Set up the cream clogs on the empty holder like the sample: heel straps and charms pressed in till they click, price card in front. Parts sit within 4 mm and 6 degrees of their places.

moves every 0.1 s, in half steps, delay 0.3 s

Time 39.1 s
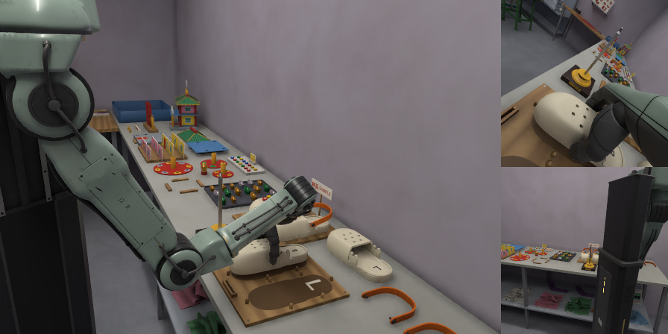C519 R515656496501600500456500590073t519512649i527603650m505603650r484602645e462621428

hold
Rt500507500i500496500m500498500r500499500
Rt500499500i500499500m500499500r500499500
Ri500501500m500501500r500501500
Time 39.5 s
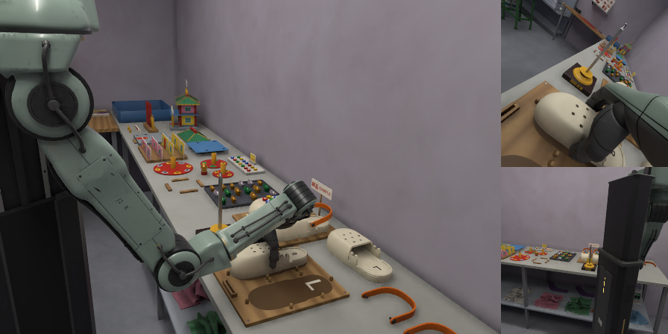C519 R515658497501600501456500590074t519510649i527604650m505604650r484602645e462621428

Rm500501500
Rt500501500i500501500m500501500r500502500
Rt500500501i500501500m500501500r500502500
Rt500496500i500505500m500505500r500506500
Rt500490500i500510500m500509500r500511500
Rt500486499i500513499m500512499r500512500
Rt500488500i500511500m500510500r500511500
Rt500491499i500509499m500509500r500509500
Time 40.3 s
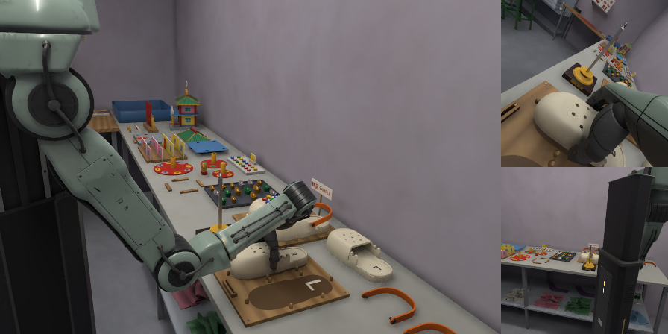C519 R515658496501600500456500590088t519504649i527611650m505610650r484609645e462622428

hold
Ri500501500m501502500
Ri500498501
R500484500
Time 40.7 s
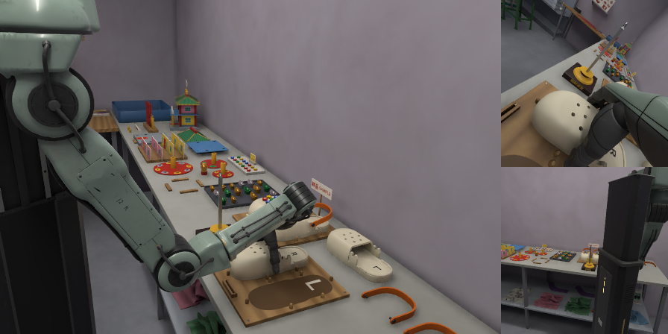C519 R515658496501600500456500590114t519491648i527625649m505623650r483622645e462622428

R500454500
R508434502500504500500t500498500i500501500m500502500r500503500
R521434506500512500500t501497500i500502499m500503500
R535446509500520502500r500503500
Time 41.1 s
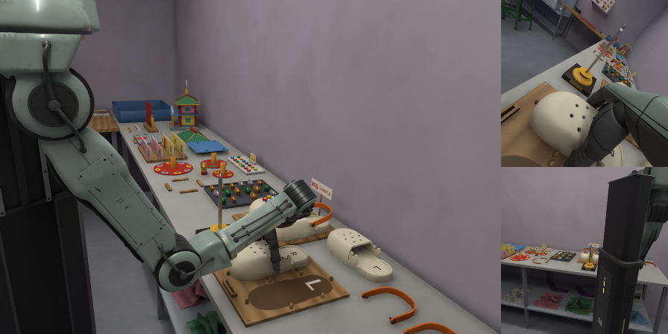C519 R515653497501600501456500590114t519490648i527623650m506623650r483623645e463621428

R547462512500528502500
R552472515500532500500
R554474517500534500500
R554472517500534500500
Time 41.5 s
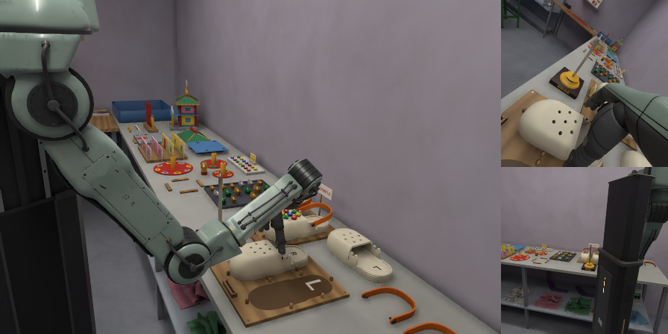C519 R522641499500600500470500595115t520487647i527620651m506625650r483626645e468617431

R552474515500532498500
R552474515500532498500
R554474515500532498500
R552474515500532498500
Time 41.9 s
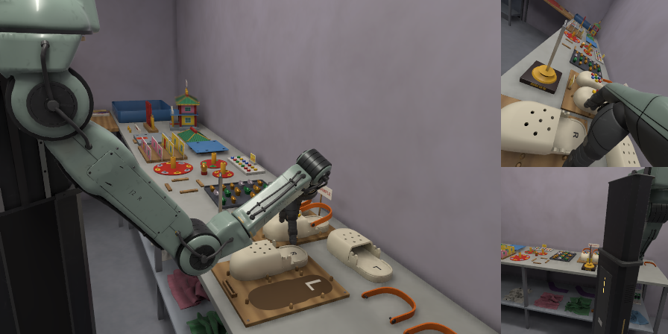C519 R534635502500600500495500600115t520487647i527620651m506625650r483627645e473613433

R548476514500532498500
R542478513500526500500
R534482511500520500500
R523490507500514498500
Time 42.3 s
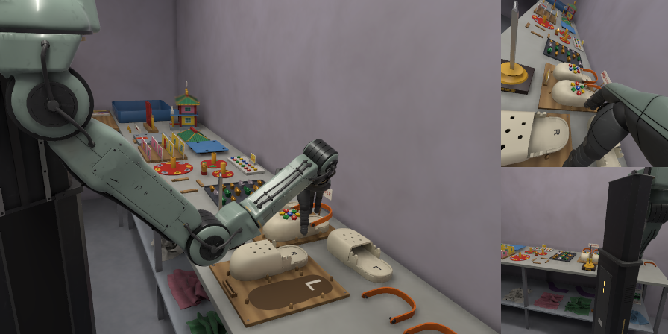C519 R546630506500600500521500598115t520487647i527620651m506625650r483627645e478609436

hold
R500498500
hold
hold
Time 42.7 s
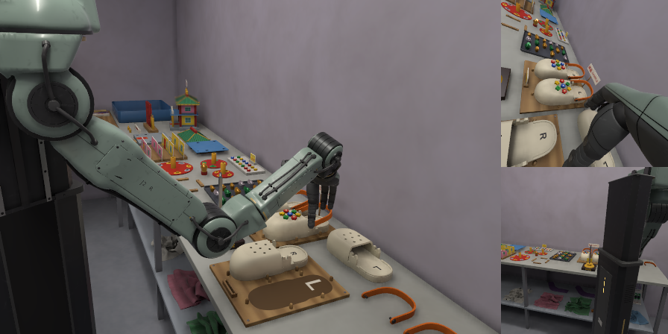C519 R552627507500600500531500595115t520487647i527620651m506625650r483627645e480607438

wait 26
R500506500e498508500
R500520500e498520500
R500534500e498534500
R500546500e498542500
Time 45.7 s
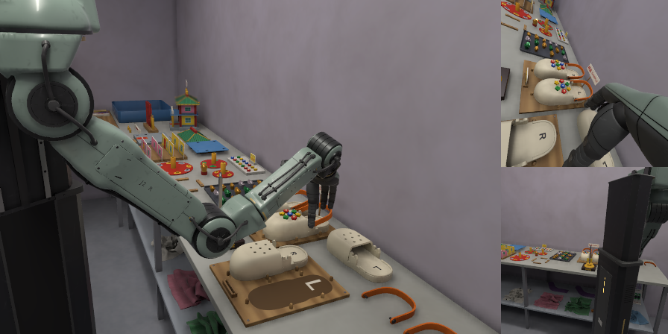C519 R551627507500600500531500595115t520487647i527620651m506625650r483627645e480607438

R500552500e496546497
R500544500e498544500
R500542500e498544500
R500540500e498542500
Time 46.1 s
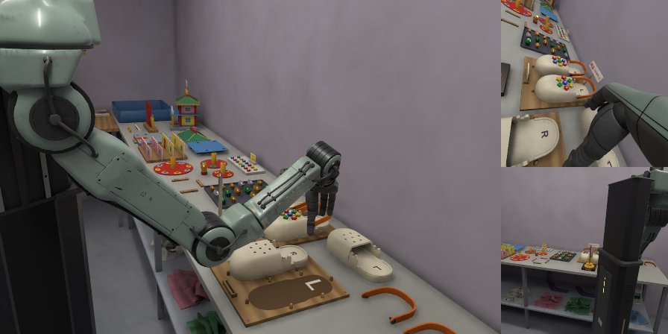C519 R551636508500600500531500595115t520487647i527620651m506625650r483627645e479616437

R498538500e500540500
R500536500e500540500
R500534500e502540500
R500524498e502534500
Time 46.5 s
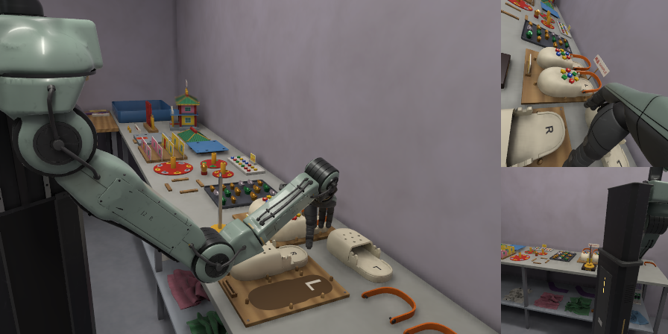C519 R551646508500600500531500595115t520487647i527620651m506625650r483627645e479625437

hold
R500500500
hold
hold
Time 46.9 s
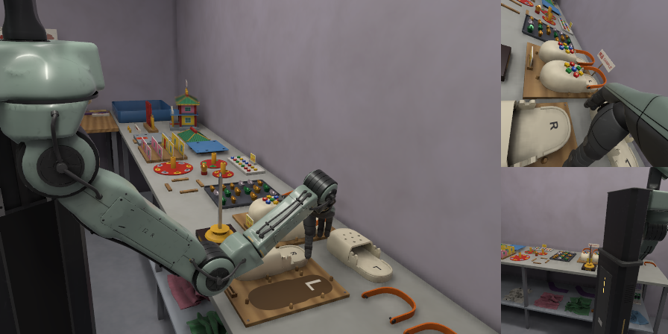C519 R551652507500600500531500595115t520487647i527620651m506625650r483627645e480632438

hold
R517478506500512500500
R535458509500522500500
R546464514500528500500
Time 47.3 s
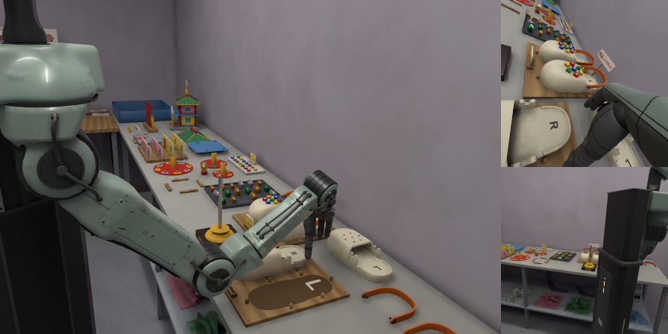C519 R551652507500600500531500595115t520487647i527620651m506625650r483627645e480632438

R554484515500534500500
R557494518500536500500
R557498518500536498500
R557498518500536498500
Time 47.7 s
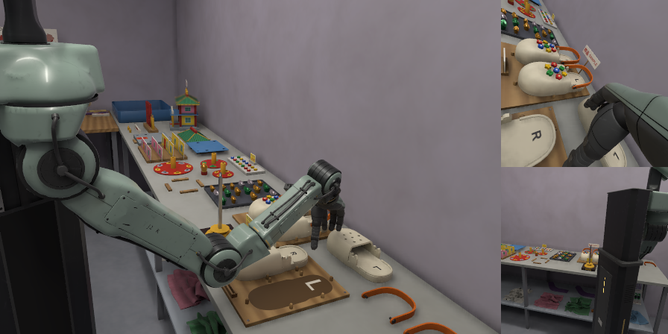C519 R561645510499600500550500586115t520487647i527620651m506625650r483627645e485626442

R557498518500536498500
R558498516500536498500
R556500516500536498500
R552506515500532498500
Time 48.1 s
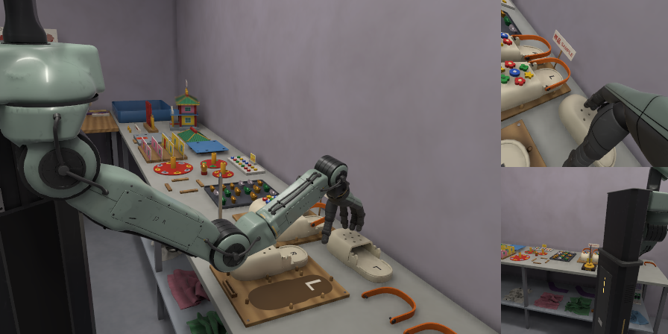C519 R574645514499600500572501569115t520487647i527620651m506625650r483627645e489618447

R544512515500528498500
R527524510500518498500
R511532504501508496500
R504524501
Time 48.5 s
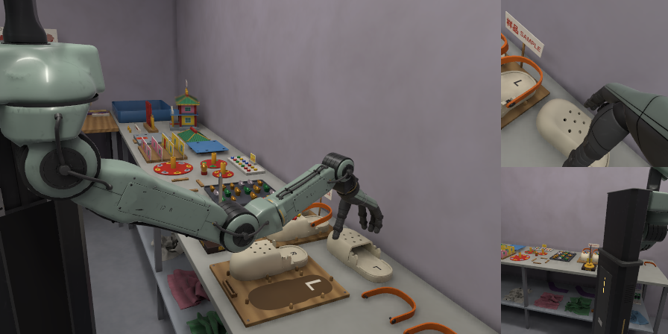C519 R586646518499600500587501549115t520487647i527620651m506625650r483627645e493608452

hold
hold
hold
hold
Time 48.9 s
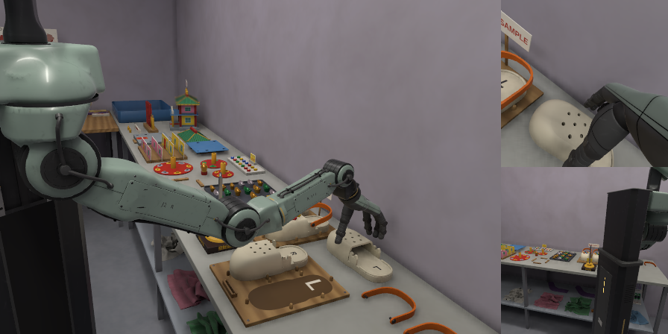C519 R588650519500600501589500546115t520487647i527620651m506626650r483627645e493608452

R498500498
hold
R500500498
hold
hold
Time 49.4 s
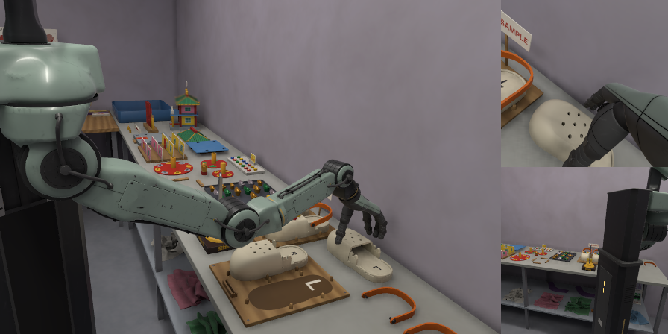C519 R587650518500600501589499546115t520487647i527620651m506626650r483627645e493609452

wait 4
R498518502
R497536504498500502500
R500542502
R502536500
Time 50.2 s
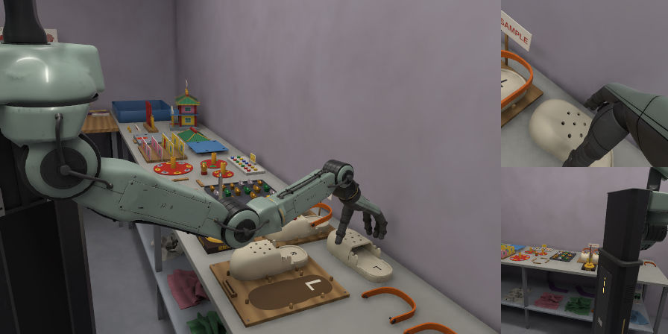C519 R587652518500600501589499546115t520487647i527620651m506626650r483627645e493609452

R498534500
R498526500i501506498
R498516500i501506498
Ri501506498
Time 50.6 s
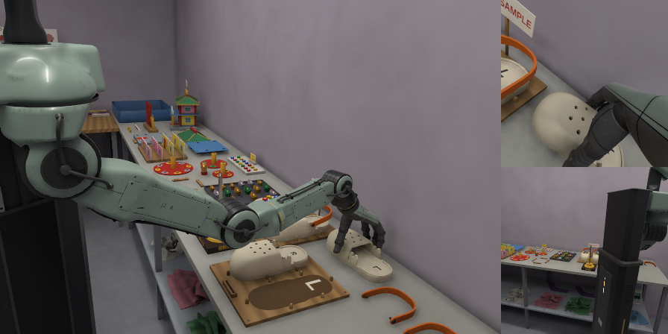C519 R587660519500600500589501546115t520487647i527621650m506626650r483627645e492610452

hold
Rt499506501i500499500m500498500r500498500
Rt499510501i500495500m500495500r500495500
Ri500496500
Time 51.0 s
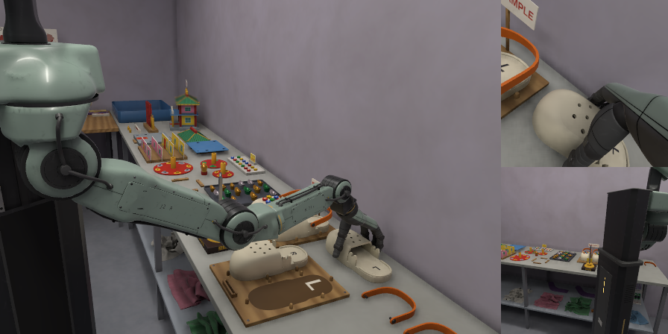C519 R587663519500600500589501546115t520487647i528624650m506626650r483627645e492610452

Rt500501501i500504499m500495500r500495500
Rt500500501m500495500r500495500
Rm500495500r500495500
Rt500501500m500495500r500495500
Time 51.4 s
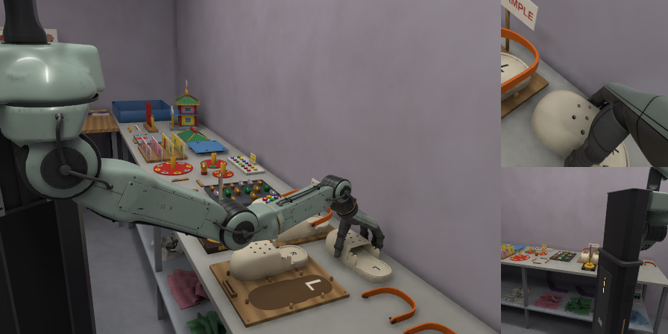C519 R587663519500600500589500546108t519492648i527618651m506620650r484621645e492610452

Rm500495500r500495500
Rm500495500r500495500
Rt500506501i500497501m500499500r500499500
Rt500513503i500494502m500499500r500501500
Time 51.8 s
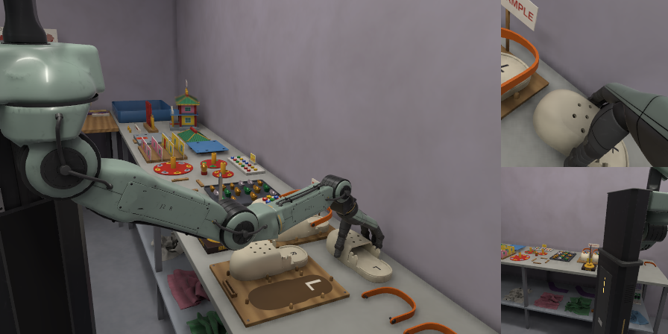C519 R587662519500600500589501546108t519492649i527623650m506615650r484615645e492610452

Rt500518503i500491502m500497500
Rt500514502m500495500
R500492500m500493500r500498500
R502482500r500497500
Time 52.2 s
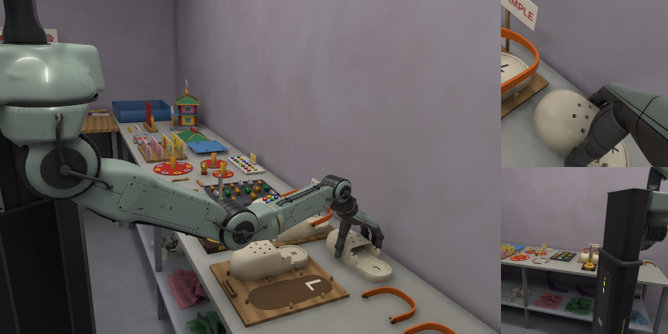C519 R587662519500600500589501546101t519497650i527619651m506615650r484614645e492610452

R500470500m500492500r500496500
R500458498i500497501r500495501
R500454500t499509501
R500454500
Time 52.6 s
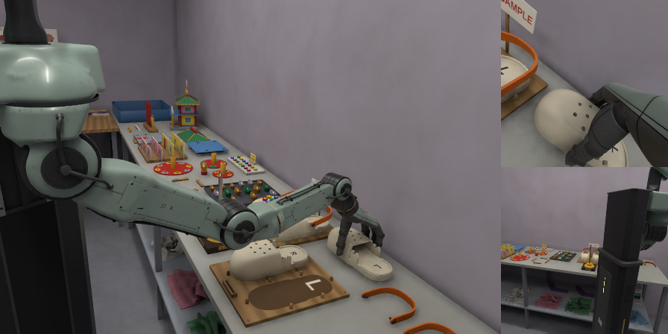C519 R587659519500600500589501546095t520501650i527616651m506613650r483613645e492610452

R498462500i500497500
R500470500
R500482500t499509500
Rm500494500r501497500
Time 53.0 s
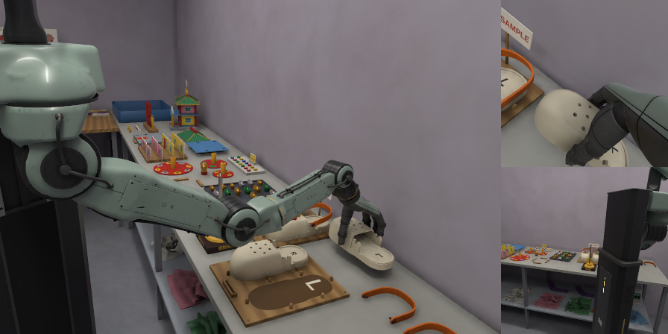C519 R587650519500600500589500546092t520501650i527614652m506611650r483610646e493608453

hold
Rt498508500i500498500m500493500
R500494500i500497500
R498464500500498500500
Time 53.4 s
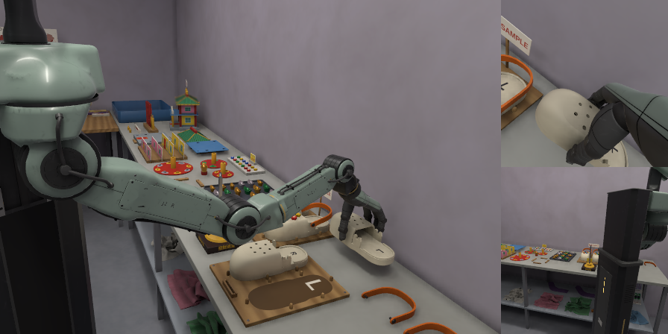C519 R587648519500600500589501546090t520503650i527613652m505611650r484610646e493607453

R492436498500496500500t499509500i500498500m500493499r500497500
R471440494500484500500t500510500i500498500
R445462488500470500500i500498500
R433482486500466500500t499510500i500497500m501493500r500497500
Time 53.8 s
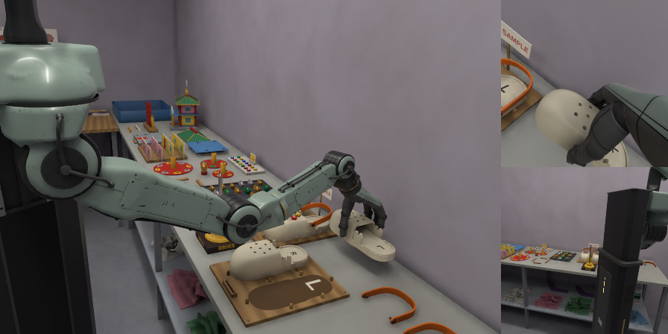C519 R587640519500600500588500547087t519504650i527611652m505610650r484609646e494606453

R432496486498464500500t499510500m501492500
R432502486498462502500t499511500i500497500r500497500
R433502486500464502500r500497500
R433500486500464502500t499511500i500497500r500497500
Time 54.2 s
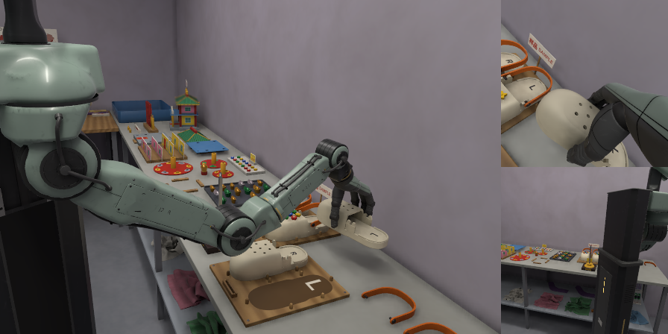C519 R573635516502600499574499567085t519505649i527609651m505608650r484608646e489616449

R435502486497466504500t499511500m500492500r500497500
R447502491498472502500t499511500i500497500r500497500
R460500494500478502500
R477500495500486502500
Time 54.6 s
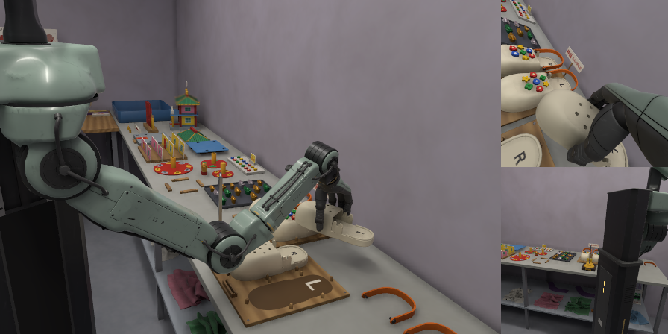C519 R559635513502600499553500585083t519506649i527608651m506607650r484607646e485623445

R492500498500496502500t499512500i500497500m500492499r500497500
hold
hold
B500500499
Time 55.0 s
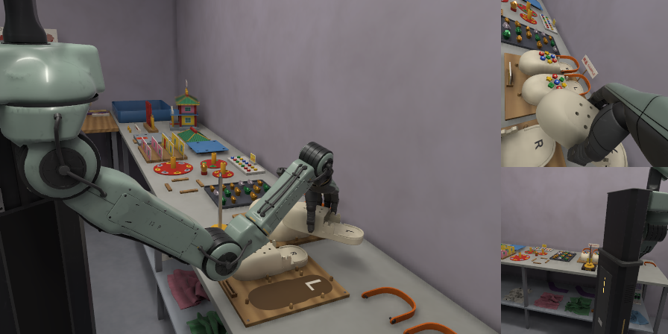C519 R553635512502600499544500590081t519506649i527607651m505606650r484606646e484625444

B500500493
Rt499512500i500497500r500497500 B500500483
B500500472
R501500496 B500500461
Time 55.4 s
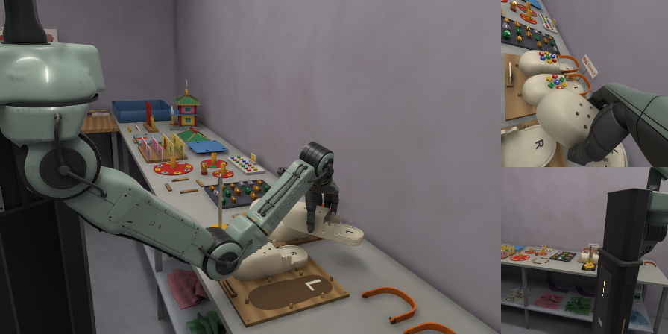C519 R554635511501600499545501589080t519507649i527606651m505605650r484605646e484625443

B500500453
R501498496 B500500447
B500500443
Rt499513499m501492499r500497500 B500500440
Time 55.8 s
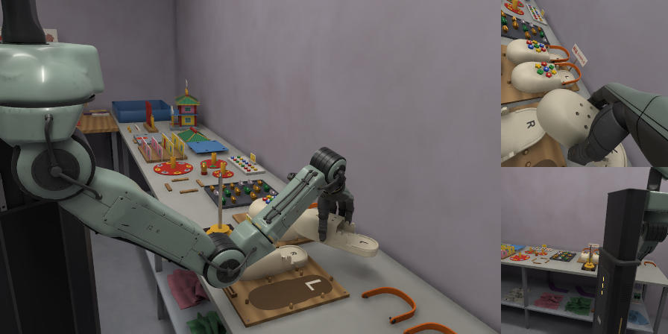C519 R564635493501600499555501584079t519507649i527606651m505605650r484604646e487625434

B500500441
Ri500496499 B500500444
B500500450
B500500457
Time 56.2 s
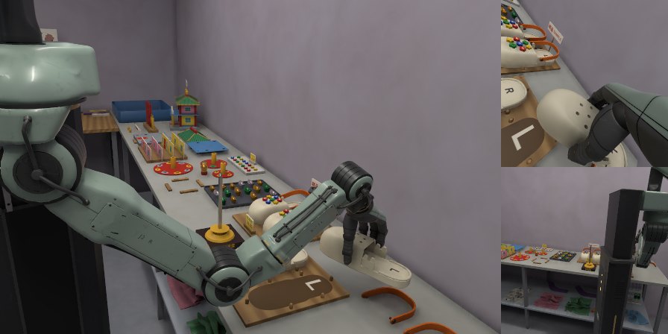C519 R576635462501600499569501573078t519508649i527606651m505605650r484604646e489625418

B500500466
B500500477
R500500502t499515499i500494500m500489499r500497499 B500500489
R499500504 B503500497
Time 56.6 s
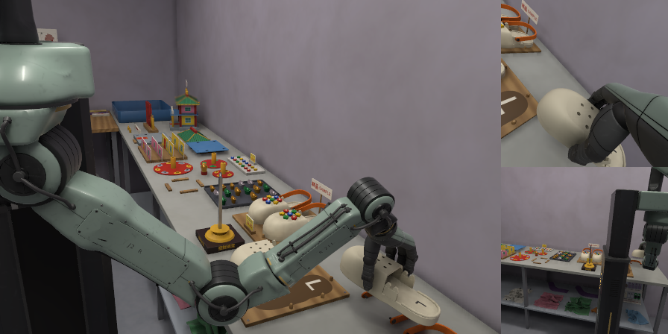C519 R581635438501600499578500562077t519508649i527605650m506604650r484604646e489625407

R499498504 B510500500
Rt499516499r500496500 B520500501
B529500500
B537500500
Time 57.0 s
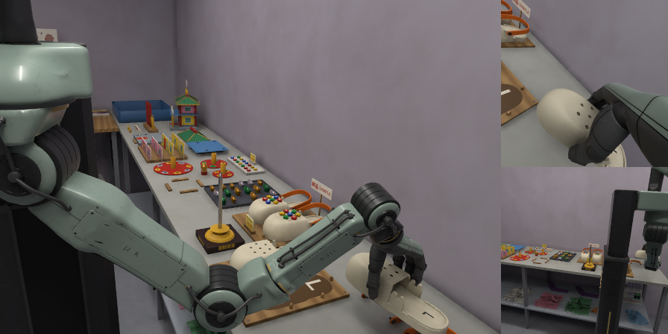C519 R582635434501600498579501561076t519508649i527603650m505603650r484602645e490625404

B544500499
B550500499
B555500499
B558500499
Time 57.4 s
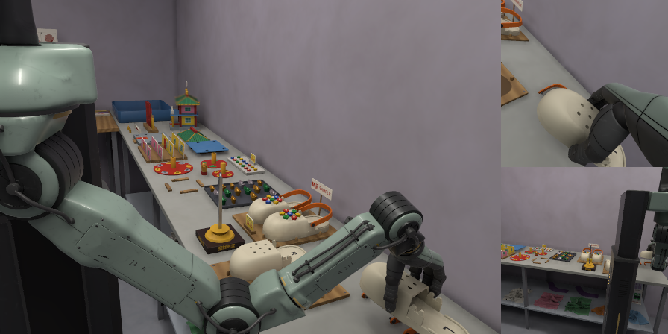C519 R590635420501600498579501561075t519509648i527603650m505602650r483601645e497625390

B558500499
B557500499
B555500499
B551500499
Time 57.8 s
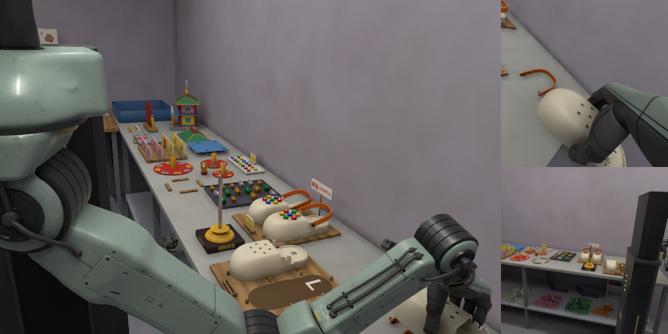C519 R602635396500600499580500561074t519509648i527603650m505602650r483601645e509625367

B545500499
B538500499
B530500499
B521500500
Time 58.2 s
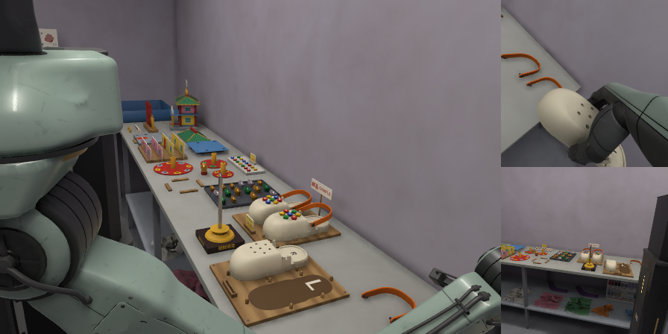C519 R613635376500600499580500560074t519509648i527603650m505602650r483601645e520625347

B511500500
B503500502
B500500507
B500500516
